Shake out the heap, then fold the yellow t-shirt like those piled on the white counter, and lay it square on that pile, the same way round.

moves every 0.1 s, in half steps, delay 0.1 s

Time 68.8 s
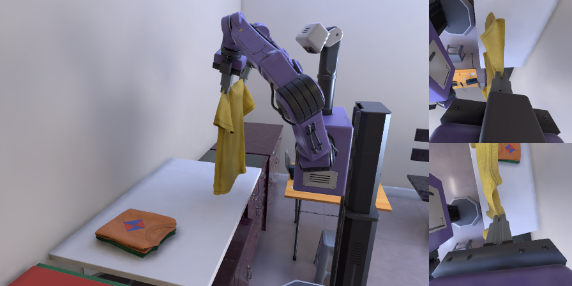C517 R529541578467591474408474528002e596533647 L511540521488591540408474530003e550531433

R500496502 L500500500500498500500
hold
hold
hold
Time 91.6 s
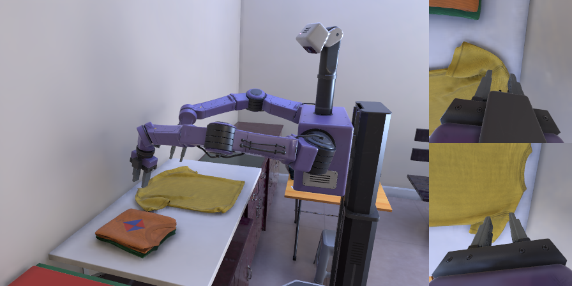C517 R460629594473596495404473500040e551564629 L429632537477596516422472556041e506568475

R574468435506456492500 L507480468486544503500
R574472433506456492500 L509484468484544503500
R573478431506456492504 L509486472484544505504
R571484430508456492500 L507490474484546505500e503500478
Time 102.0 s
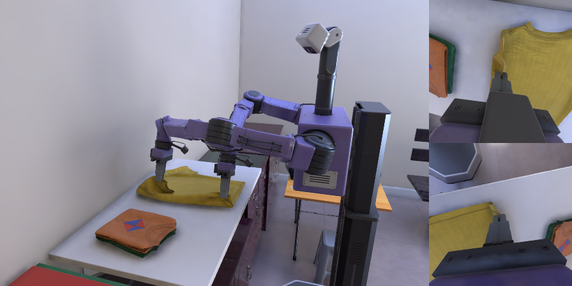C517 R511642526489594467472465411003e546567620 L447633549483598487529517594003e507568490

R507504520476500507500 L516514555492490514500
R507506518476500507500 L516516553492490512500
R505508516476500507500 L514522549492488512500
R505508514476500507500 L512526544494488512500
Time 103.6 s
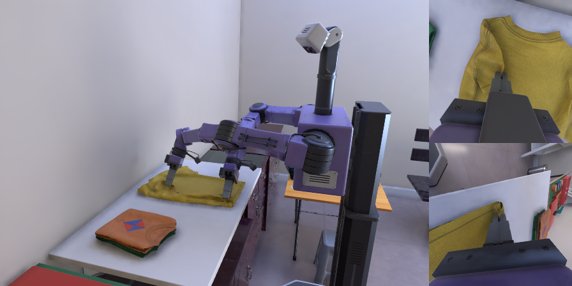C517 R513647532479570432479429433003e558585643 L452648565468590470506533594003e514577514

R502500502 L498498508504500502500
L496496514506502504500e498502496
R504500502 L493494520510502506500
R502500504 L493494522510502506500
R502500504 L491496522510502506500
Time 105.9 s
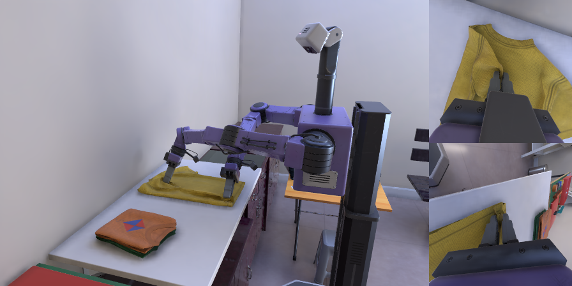C517 R514647534479571432479429433014e560585644 L448648575463590479506525597016e519583521

R502494504 L502496504500500500504
R504492508 L504492508
R505490514500500500504 L504490510500500500504
R507488522 L504484512
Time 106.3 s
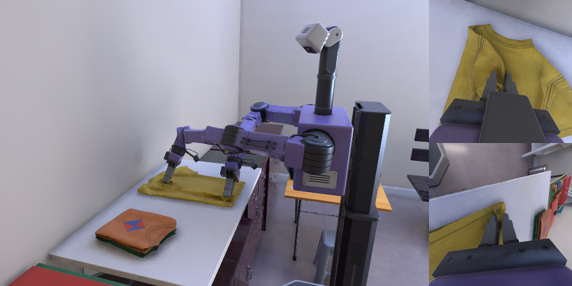C517 R515646535479571432479429433018e560584645 L449647576463590479506525597024e520583522

R509484528500500500506 L505478514500500500503
R511476534 L510468512
R513468538500500500506 L512458508500500500503
R514456545 L516444505
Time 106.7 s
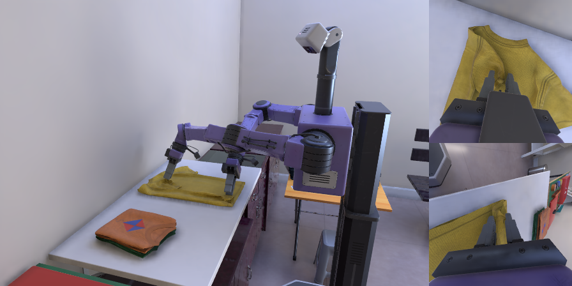C517 R516643540479570432479429433030e565582650 L450643578463590479507525597030e521581524

R514450545 L518436499
R511460534 L516448499
R507476520
hold
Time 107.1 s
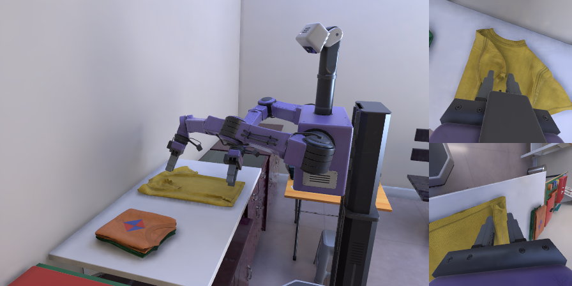C517 R518636546479570432479429433030e571579654 L453634578462590479506525597030e519574520

hold
hold
hold
R506490544512500498504 L519490483504504492503e476474455
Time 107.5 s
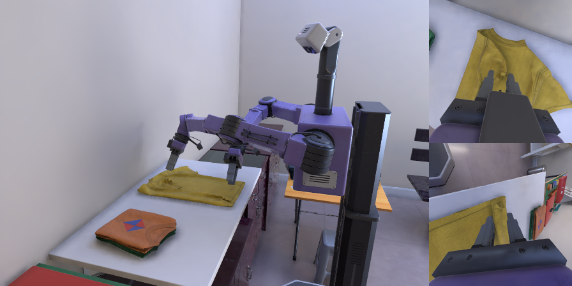C517 R518636546479571432479429433030e571579655 L452634578463590479506525597030e519574520

R511482590522500497507 L537480465508506486507e459450412
R511474628532502495500 L556470452513510480500
R509472636536500493504 L568466452517510479503
R503474634536500493500 L574468457517512477500
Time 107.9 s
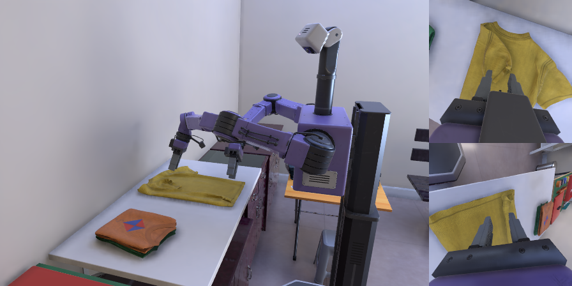C517 R520633562480579443477439424041e580574660 L459631572469594485512519597040e512565506

R493476630536500493503 L575472461517512477504
R482482621536502493500 L575480463515512475500e483474409
R472486613536502493500 L577486465515510477500
R460490603534500495500 L581492469513510478500
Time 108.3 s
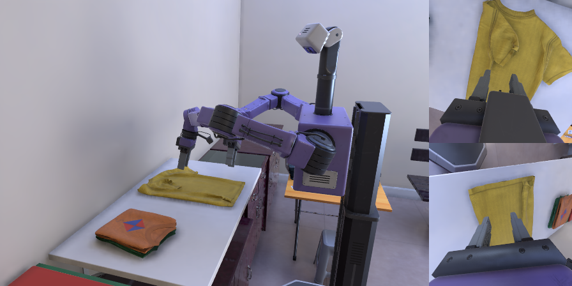C517 R518630582482589459475456414044e587568662 L471627567480598496521508598044e510559491

R449492596532498497500 L585498473511508482500
R439492594528498499500 L593500481509508484500e500488446
R429494594526498501500 L598500489507508484500e502490456
R421494591526498503500 L600500498506508486500e501492468
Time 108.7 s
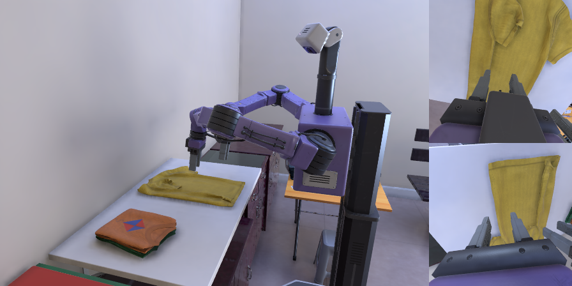C517 R509629597484595473476470408044e585565660 L485627563489599502525501597044e509557481

R417496585526498503500 L602498504506508486500e503492478
R415496577526498503500 L598500509506506486500e502492486
R413498569526498503500 L596500513506506486500e502496494
R416500559522498503500 L587502519506504488500
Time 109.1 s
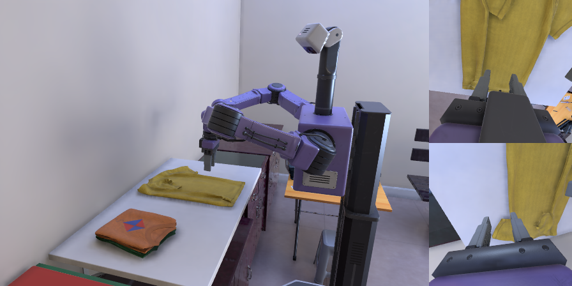C517 R496628610483598486477482404044e579562656 L500627564496600506529496596044e510555479

R416504551520498503500 L583504525
R418508545516500503500 L581510531502502494500
R421510539516500505500 L581514539502502496500e503496540
R421514535516500505500 L580518545502500496500e502502548
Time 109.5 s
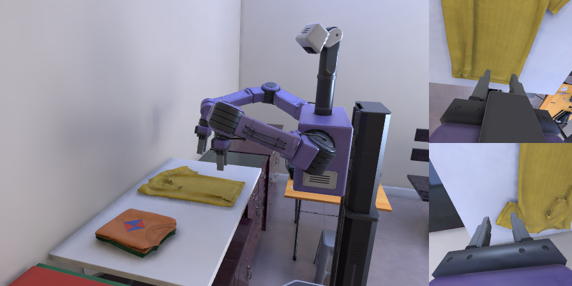C517 R483629618482598496478492403044e570561650 L514628568500600508530493595044e510554482

R421518531516500505500 L578522551502500496500
R421522525516500503500 L576526557502500496500
R427522517514500502500 L570526559502500494500
R446516510 L550520546
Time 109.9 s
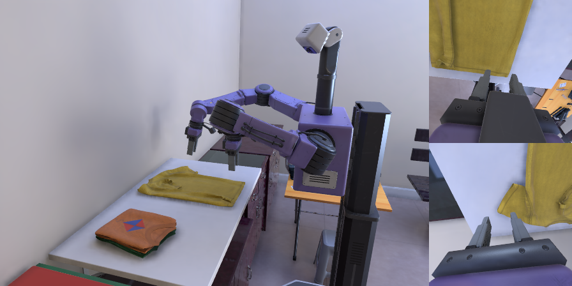C517 R470632622481598504478500402044e561563642 L526632577502600508530491595044e512554492

L527510527
hold
L504500502502500500500
hold
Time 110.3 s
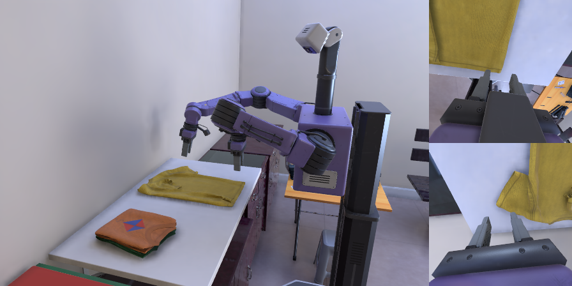C517 R467633623480598506478501402044e558565639 L529633580503600509530490595044e512555496

hold
hold
R500518502498504496500 L504516502496500502500e500510512
R500534502496510490500 L508532504492500502500e501516526
R498546502495514484500 L512546506490500504500e505520538
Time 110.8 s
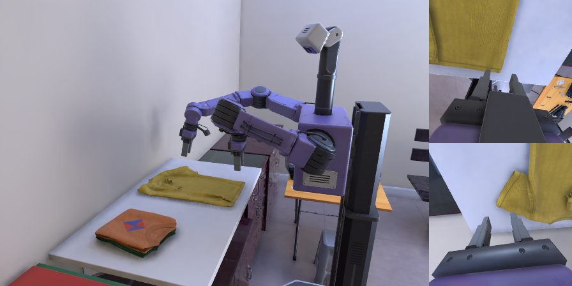C517 R467634623481598506477501403044e557566638 L530634580503600509530491595044e512556497

R498540502495512486500e473518469 L510546508490500504500e507516538
R498526502496508490500e483506475 L508534504492500504500
L506518502
R502500500
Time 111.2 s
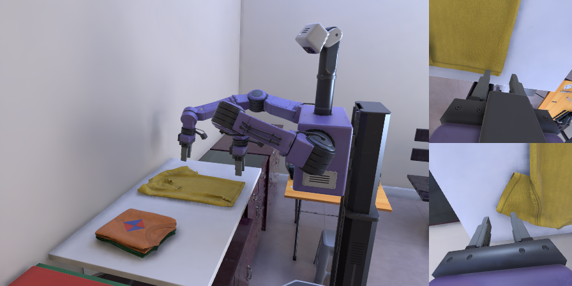C517 R466640623489599504472500404044e553568634 L531641581501600503530497595044e513558502

hold
hold
hold
R500514500496514496500 L502512500498500500500
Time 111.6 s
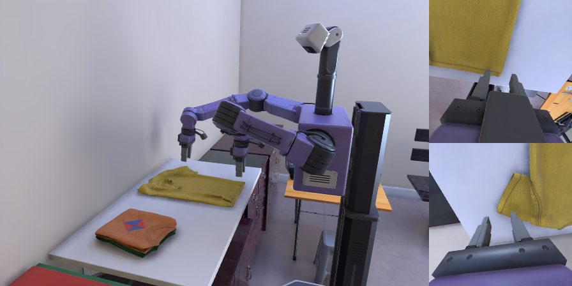C517 R466640624489599504471500404044e553568634 L531641581501600503530497595044e513558503

R500528500494528492500 L502524500
R500538498492540490500 L504536500496500500500
R500540498492542490500 L502536500496500500500
R502536498494532492500 L502534500e500520514
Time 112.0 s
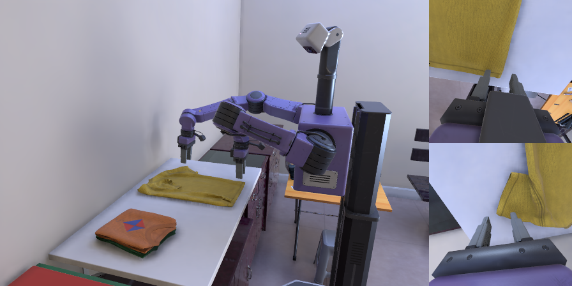C517 R466644624493600502458499409044e551571632 L532645581501600501530499595044e514559505

R502532500 L504528500e498520510
R502528500 L502524500
R500526500 L502522500
R500524498 L502520500
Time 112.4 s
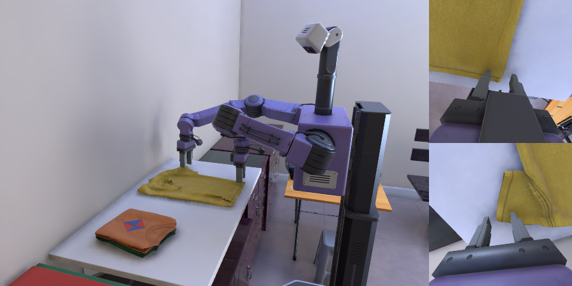C517 R467649624496600501448499415044e550575630 L532650581501600500530500595044e513562506

R500520500 L502516500
R502512500 L500510500
R502506500 L500506500
hold
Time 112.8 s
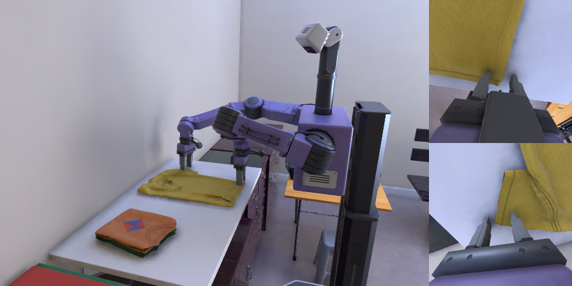C517 R467652623496600501448499414044e550576630 L532652582501600500530500595044e513563507

hold
hold
R500502500 L500502500
R500504500 L500504500
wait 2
R498504498500500500493 L500504496500500500493
R496504496500500500485 L498502494500500500485
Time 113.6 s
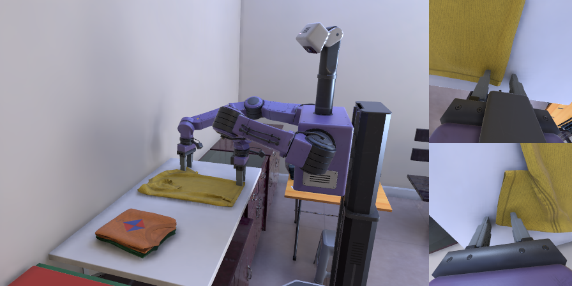C517 R467652623496600501448498414044e550576630 L532652582500600500530500595044e513563507

R496502492 L498502492
R496502492500500498492 L496502492500500500492
R494504492 L496502492
R494504492502500500493 L496502492500500500493
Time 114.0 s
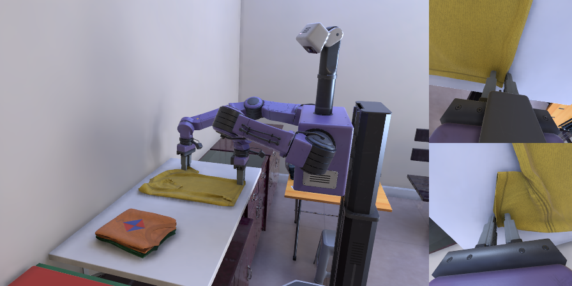C517 R466652622496600500448498414020e549577629 L532652580500600500530500595021e513563506

R494502492 L496502492
R496502492502500500495 L496502492500500500495
R494504492 L496502492
R494504494500500500495 L496502490500500500495
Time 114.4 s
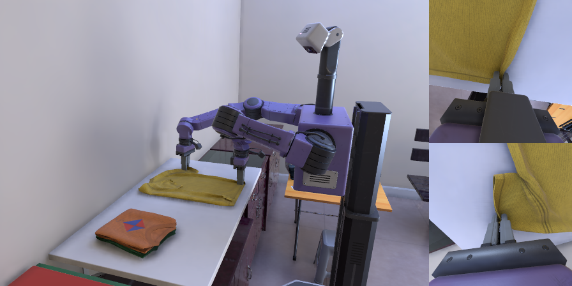C517 R466652621496600501448499415008e548577628 L532652579500600500530500595008e513562505

R494504492 L496502490
R494504494 L496502490
R496504494
hold
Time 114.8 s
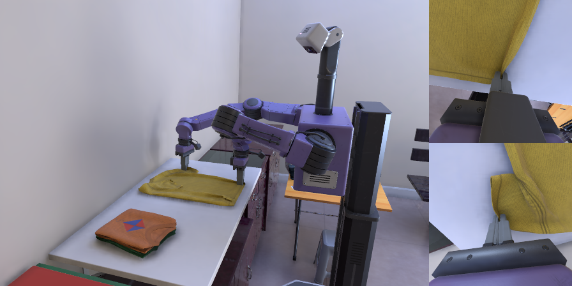C517 R465652620496600501448499414003e548577627 L531652578500600500530500595003e512562504

R498504498
hold
hold
R498486498 L498494498e496506494
R496468494 L498486498e496498488
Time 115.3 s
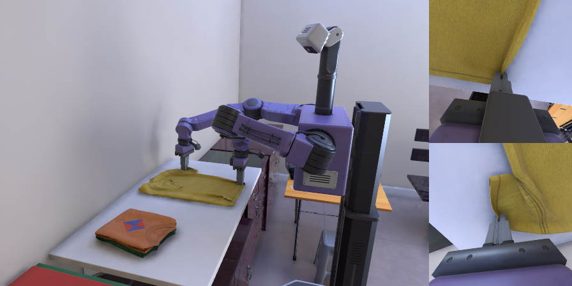C517 R465652620496600501448499414003e548577627 L531652577500600500530500595003e512562504

R494450488 L498478496
R495442482 L498472494
R493442474 L500472492
R491446468 L498474490502500500500
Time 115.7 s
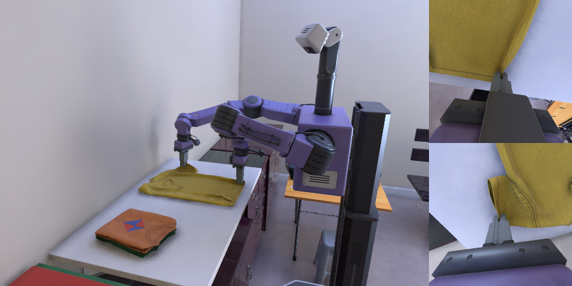C517 R464644617496600501448499414003e548573626 L531648577500600500530500595003e512560502

R487450460502498502500 L496476488508500496500
R486454453504494506500 L495478486514500495500
R484456447504492508500 L495480484518500493500
R482460443506490510500 L495480482520500493500
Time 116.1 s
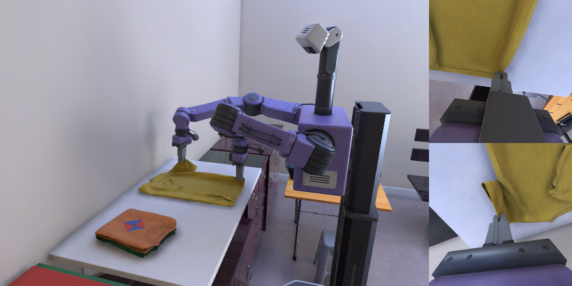C517 R462636611494600502450499413003e547569622 L530645575502600506530494595003e511559495

R480464439504490510500 L495482480522500493500e483512429
R478470433506490510500 L495486480522500493500e483516423
R479474429506490510500 L493488478522500493500
R479480427506490510500 L493490478522500493500
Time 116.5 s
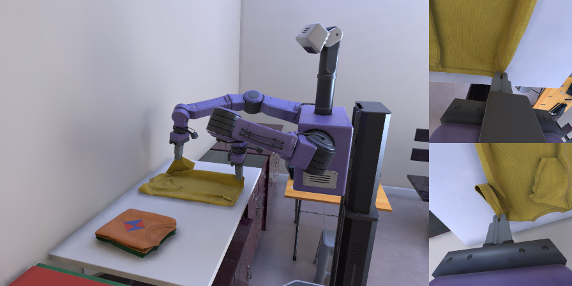C517 R458631600488599505455499411003e546566617 L529642571506598518529481594003e508561484

R477484427506490510500 L493492478522500493500
R477490425504490510500 L495494478522500493500
R477496425504490510500 L495498478522500493500
R477502425506490512500 L493500476524500493500
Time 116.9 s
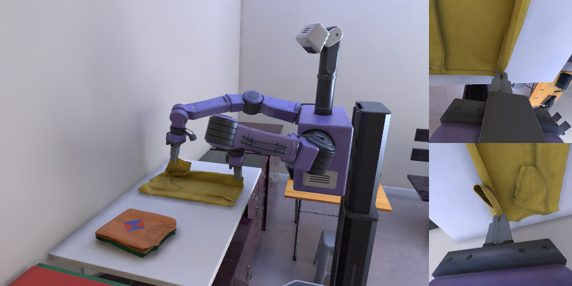C517 R455629589483598507460499408003e544566610 L528641568510595530528469591003e507564473

R479506427506490512500 L493502478524500493500
R479510429506490512500 L495504478524500493500e505542426
R480516433506490510500 L495506480522500495500
R480522435506490510500 L495508480522500495500
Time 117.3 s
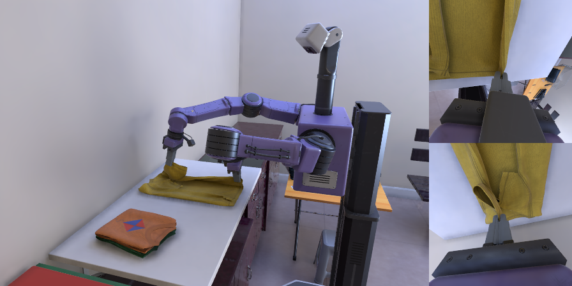C517 R451630577476597509465500406003e542568602 L527641564514590542527456586003e508569461

R480526441506490510500 L495510482522500493500
R482530445506490510500 L497512484522500493500
R484534451506490512500 L497514486522500493500
R488536458506490512500 L496516488522500493500
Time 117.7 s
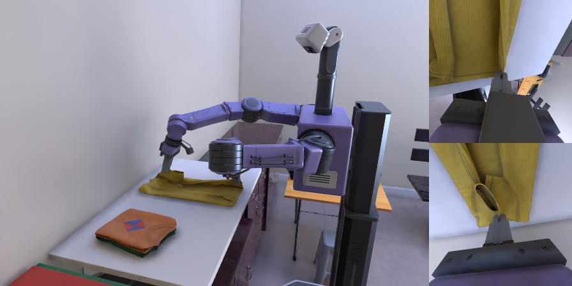C517 R448635568471595510470501405003e541573595 L526643562517583553525445580003e510575452

R489540466506490512500 L496518488522500493500
R491542472506490510500 L498518490522500493500
R493544480504490510500 L498518494522500493500
R495542486504490510500 L498518496522500493500
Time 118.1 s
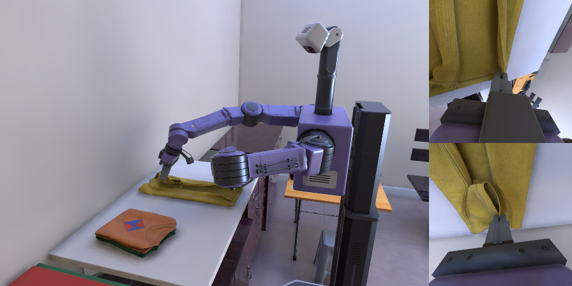C517 R446642563464593512475503403003e541576592 L526646560520576562523435572003e513581445

R498530494 L498514498
hold
R500506500
hold
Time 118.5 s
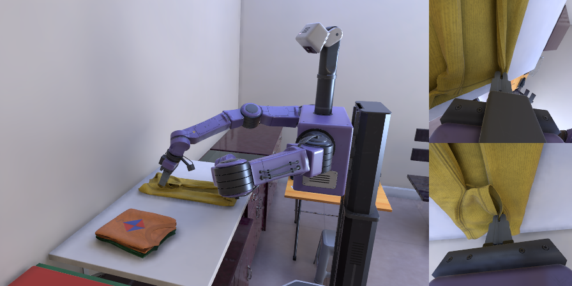C517 R446645562461591511478503402003e541577593 L525648560522571567521429568003e514584442

hold
hold
L500500500502500500500
R500502500500500500510 L502500500502500500510e502506498
R500506500502500500506 L502498500500500500505e502508496
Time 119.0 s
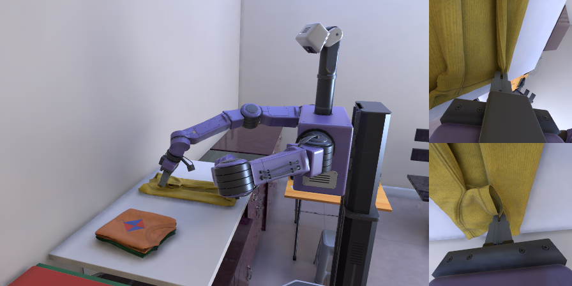C517 R446646562461591511478503402012e541578593 L525648560522571567521429567014e514585442

R500508500 L500496498500500500500e502504498
R500508500 L500494498e502500496
R500504498500500500512 L498494494e504498494
R498498494 L498492490500500500510e509500484
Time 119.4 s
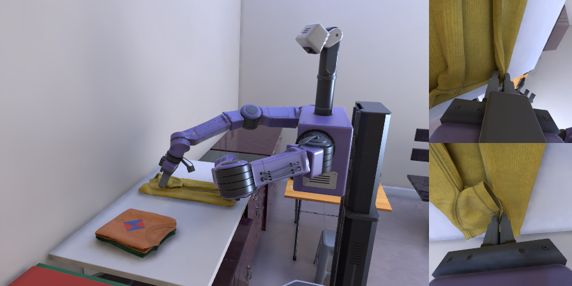C517 R446647562461591512478504403020e541578592 L525647559521571567521429567013e515585441

R496490488500500500506 L495490482500500500505e513500478
R497482484 L493486474e517496475
R499474482500500500503 L491480468500500500506
R501460484 L489472464
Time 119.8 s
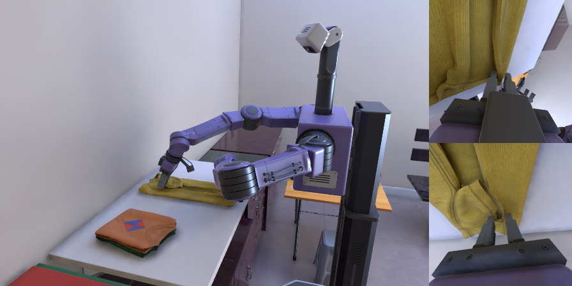C517 R446645560461591512478504403029e541578590 L524645556521571568521429567018e517585438

R506448486500500500503 L489462462500500500512
R512432488 L488450458
R514436493 L489452462
R510454494 L493466474
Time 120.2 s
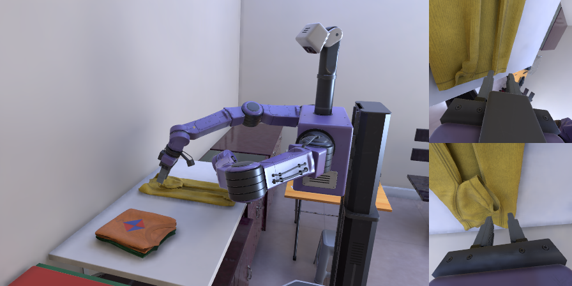C517 R447636558461591512478504402032e541572591 L522638549521571568521429567030e522582431

hold
hold
hold
hold
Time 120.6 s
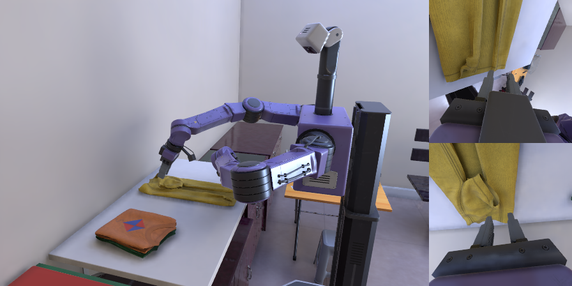C517 R447633558461591512478504403032e542571591 L522636548521571568521429567030e523581429

R525494515492512500503 L498496490498510510503
R551486528484524499504 L497492480495520520504
R573480541478536497500 L493490472493528528500
R583478543476540497500 L495490472493532530500
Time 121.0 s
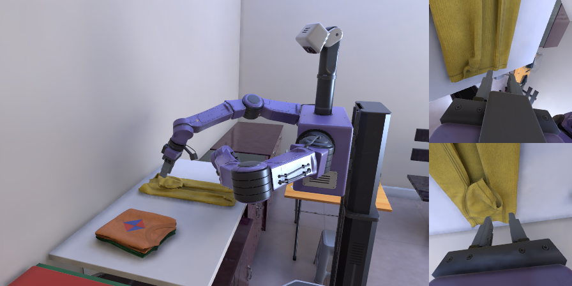C517 R453632561462592510469498405036e543565601 L521636545521573565532432566034e524580428

R585480541476540495500e531442593 L495490470493532530500
R583484537476540495504 L493490470493532530505
R581486535476540495500 L493492470493532530500e508498492
R581488531476540495500 L493492472493532532500
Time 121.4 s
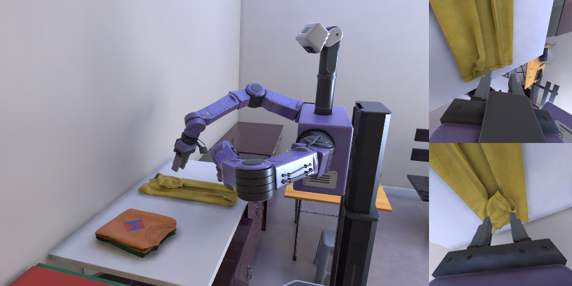C517 R466629567466594506449487415040e548556615 L520634540519579558554442561039e526579427

R579490527476540495500 L495494474493532532500
R579492523476540495504 L495494476493532532504
R577494517476542495500 L497496480493534532500
R576494513476542495500 L497498482493534530500
